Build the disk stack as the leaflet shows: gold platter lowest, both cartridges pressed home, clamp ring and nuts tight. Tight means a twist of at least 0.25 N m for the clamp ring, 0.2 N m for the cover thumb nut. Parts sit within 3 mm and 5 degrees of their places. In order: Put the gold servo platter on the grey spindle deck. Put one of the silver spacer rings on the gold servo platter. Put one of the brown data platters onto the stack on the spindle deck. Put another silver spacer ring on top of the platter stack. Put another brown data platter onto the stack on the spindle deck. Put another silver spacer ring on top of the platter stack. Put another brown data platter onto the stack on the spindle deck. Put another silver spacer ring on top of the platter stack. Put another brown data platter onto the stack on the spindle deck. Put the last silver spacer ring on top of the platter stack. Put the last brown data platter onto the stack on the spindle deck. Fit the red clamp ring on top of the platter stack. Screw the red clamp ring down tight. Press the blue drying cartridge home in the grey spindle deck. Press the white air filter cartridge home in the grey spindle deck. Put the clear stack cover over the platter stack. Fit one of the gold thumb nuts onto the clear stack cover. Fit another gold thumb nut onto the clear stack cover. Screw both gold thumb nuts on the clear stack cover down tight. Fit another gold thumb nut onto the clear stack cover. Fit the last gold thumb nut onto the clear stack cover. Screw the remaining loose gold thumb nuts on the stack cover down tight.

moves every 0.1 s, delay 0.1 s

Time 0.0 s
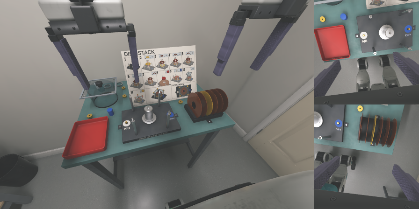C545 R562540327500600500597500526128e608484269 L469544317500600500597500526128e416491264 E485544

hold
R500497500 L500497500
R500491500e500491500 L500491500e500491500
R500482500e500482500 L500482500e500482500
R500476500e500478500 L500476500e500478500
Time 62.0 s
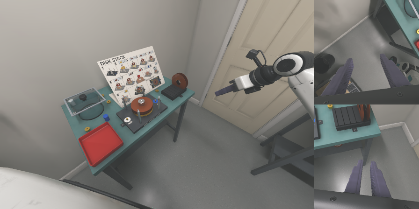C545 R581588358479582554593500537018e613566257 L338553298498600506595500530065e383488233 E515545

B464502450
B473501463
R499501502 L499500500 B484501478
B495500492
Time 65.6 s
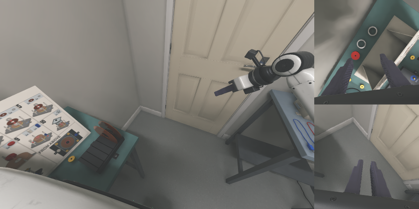C545 R581588359479582554593500537018e613566257 L338553298498600506595500530065e383488232 E515545

L496505500e494507499
L491512500e489514498
L484524500e487517500
L481535500500499500500
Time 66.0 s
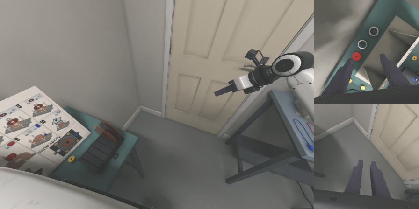C545 R581588359479582554593500537018e613566257 L334558298498600506595500530065e379493232 E515545

L485547501
L491555501
L496559500e491516501
L499559500e492514503
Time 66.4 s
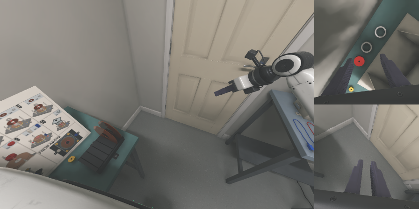C545 R581588359479582554593500537018e613566257 L330578298499600506595499531065e375499233 E515545

L500559500e492516505
L500558500
L500554500500500501500
L500547500
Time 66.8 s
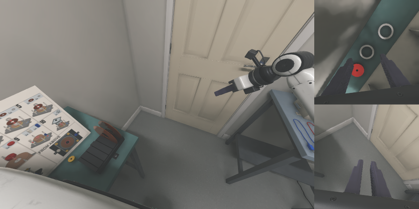C545 R581588359479582554593500537018e613566257 L330606298498600506595500531065e370509237 E515545

L501540500
L500534500
L499525500
L499517500
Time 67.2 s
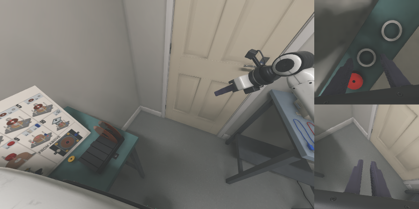C545 R581588359479582554593500537018e613566257 L330621298498600506595500531065e368514240 E515545

L500508500
hold
hold
L500504500
L500508500
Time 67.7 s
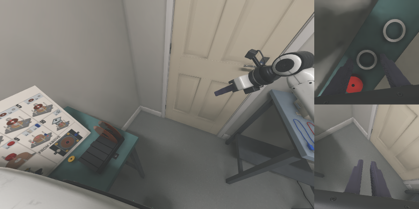C545 R581588359479582554593500537018e613566257 L330624298498600507595500531065e367516241 E515545

L501509500
L500508500500500500476
hold
hold
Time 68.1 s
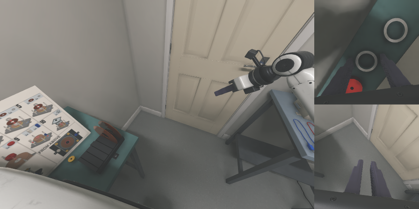C545 R581588359479582554593500537018e613566257 L330628298498600506595500531065e366518243 E515545

L500500500
hold
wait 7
L500499500
L500494500
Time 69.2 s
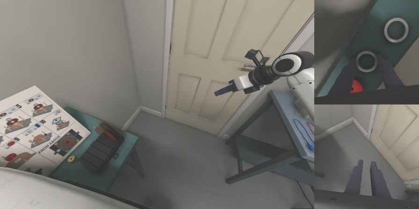C545 R581588359479582554593500537018e613566257 L330628298498600506595500531050e366518242 E515545

L500486500
L500473500
L500461500
L500451500
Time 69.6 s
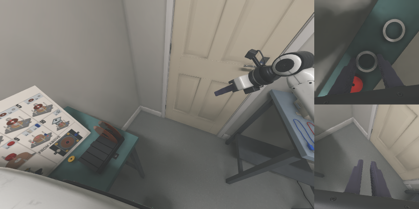C545 R581588359479582554593500537018e613566257 L330621298498600507595500531050e367515240 E515545

L500444500e509477488
L500442500e510478489
L500442500e510481491
L500442500e510483493
